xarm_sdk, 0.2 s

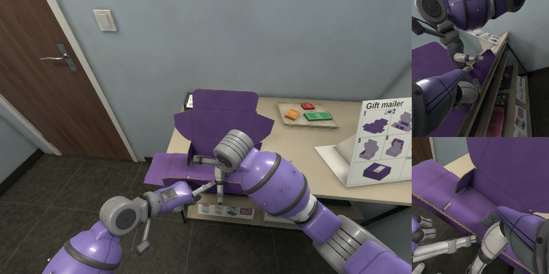R 412 -20 860, -36 0 -93, 93 -1 -36, 96, tips 17 -31 114, 21 105 125, 4 108 126, -12 107 122. L 359 78 831, 28 -22 -93, -55 76 -35, 0, tips 30 -83 88, 23 -149 89, 5 -40 64, -10 -38 59. Base. Camera 148 7 1358, 70 6 -72, 9 -100 0
right.set_servo_cartesian([411.7, -20.0, 860.0, -158.6, 0.1, 89.6])
right.set_gripper_position(850)
right.move_thumb(17.1, -30.8, 114.3)
right.move_index(21.0, 104.9, 124.5)
right.move_middle(4.3, 108.2, 126.1)
right.move_ring(-12.2, 106.9, 121.7)
left.set_servo_cartesian([359.3, 77.9, 830.7, -159.7, 5.1, -142.2])
left.set_gripper_position(0)
left.move_thumb(30.0, -83.4, 87.7)
left.move_index(23.5, -149.0, 89.1)
left.move_middle(5.4, -40.3, 63.8)
left.move_ring(-9.9, -37.6, 58.8)
base.move(0.0, 0.0, 0.0)

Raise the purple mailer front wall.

right.set_servo_cartesian([406.2, -20.8, 851.7, -156.0, 0.1, 89.7])
right.move_thumb(17.4, -31.1, 114.2)
right.move_index(21.2, 105.0, 124.2)
right.move_middle(4.3, 95.2, 127.1)
right.move_ring(-12.1, 106.1, 121.7)
left.set_servo_cartesian([360.0, 78.6, 829.3, -159.6, 4.4, -141.6])
left.set_gripper_position(1)
left.move_thumb(30.2, -83.3, 87.4)
left.move_index(28.5, -144.0, 97.1)
left.move_middle(5.3, -40.3, 63.7)
base.move(-0.1, 0.0, 0.0)
